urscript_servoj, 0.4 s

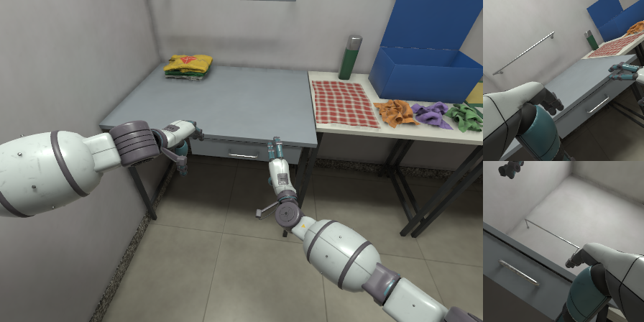R joints 64 24 -63 78 -77 -40 119, 894 -16 720, 86 17 -47, 46 10 88, 119, tips 22 -14 152, 29 136 151, 7 156 146. L joints 79 62 -63 118 25 -53 58, 759 247 863, 31 -3 -95, -94 14 -32, 113, tips 21 9 153, 30 -124 155, 6 -125 155. Torso joints 402. Base. Head 8 44. Camera 227 11 1358, 72 10 -69, 14 -99 0
servoj([1.1116, 0.4220, -1.0952, 1.3635, -1.3448, -0.7035, 2.0827]) # right
rq_move(0) # right
set_thumb([0.022, -0.014, 0.152]) # right
set_index([0.029, 0.136, 0.151]) # right
set_middle([0.007, 0.156, 0.146]) # right
servoj([1.3798, 1.0739, -1.0923, 2.0520, 0.4291, -0.9316, 1.0147]) # left
rq_move(13) # left
set_thumb([0.021, 0.009, 0.153]) # left
set_index([0.030, -0.124, 0.155]) # left
set_middle([0.006, -0.125, 0.155]) # left
set_torso([0.402])
set_base([0.000, 0.000, 0.0000])
set_head([0.1389, 0.7604])

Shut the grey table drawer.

servoj([1.0857, 0.4923, -1.0711, 1.5587, -1.0179, -0.7127, 1.7660]) # right
set_index([0.030, 0.130, 0.153]) # right
set_middle([0.006, 0.131, 0.154]) # right
servoj([1.3712, 1.0757, -1.0875, 2.0601, 0.4087, -0.9273, 1.0276]) # left
rq_move(0) # left
set_thumb([0.021, 0.014, 0.152]) # left
set_index([0.030, -0.130, 0.154]) # left
set_middle([0.006, -0.130, 0.155]) # left
set_base([0.000, 0.000, -0.0001])
